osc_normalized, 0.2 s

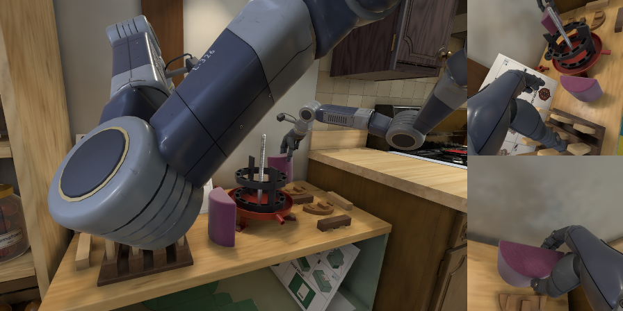R 668 -168 156, 3 10 -99, 96 -29 0, 52, tips 15 14 125, 23 79 125, 6 84 125, -10 40 61, -21 40 55. L 385 331 269, -1 0 -100, -71 71 0, 96, tips 15 12 123, 21 -106 124, 4 -106 125, -13 -107 122, -28 -104 102. Base. Camera -131 421 383, 90 -38 -23, -38 -92 4

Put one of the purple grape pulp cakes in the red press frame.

[-0.081, 0.072, 0.212, 0.000, 0.007, 0.174, 0.23, 0.000, 0.000, 0.000, 0.000, 0.000, 0.000, 0.000, 0.000, 0.000, 0.000, 0.000, -0.006, 0.000, 0.000, -0.006, -0.003, -0.001, 0.002, 0.000, 0.000, 0.000, -1.00, 0.000, 0.000, 0.000, 0.000, 0.000, 0.000, 0.000, 0.000, 0.000, 0.000, 0.000, 0.000, 0.000, 0.000, 0.000, 0.000, 0.000, 0.000]
